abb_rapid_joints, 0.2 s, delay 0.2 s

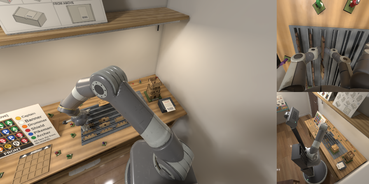R joints -45 47 23 91 -37 53 45, 353 527 878, 0 0 -100, 95 31 0, 6, tips 0 -16 176, 30 125 157, 0 13 178, -30 125 157. Torso joints 781. Base. Camera 17 151 1645, 64 -5 -77, -8 -100 0
MoveAbsJ [-44.8,47.4,22.7,91.3,-37.5,53.5,45.1], vmax, fine, tool0;
g_MoveTo 5.6;
Set_thumb [0.0,-15.9,175.7];
Set_index [30.3,125.0,156.6];
Set_middle [0.0,13.0,178.1];
Set_ring [-30.3,124.8,156.7];
Set_torso [780.7];
Set_base [0.0,0.0,0.0];

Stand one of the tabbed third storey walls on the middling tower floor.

MoveAbsJ [-44.8,47.3,22.8,91.2,-37.4,53.8,44.9], vmax, fine, tool0;
g_MoveTo 0.0;
Set_thumb [0.0,-10.5,174.0];
Set_index [30.3,122.1,159.1];
Set_middle [0.0,4.0,174.7];
Set_ring [-30.3,121.8,159.2];
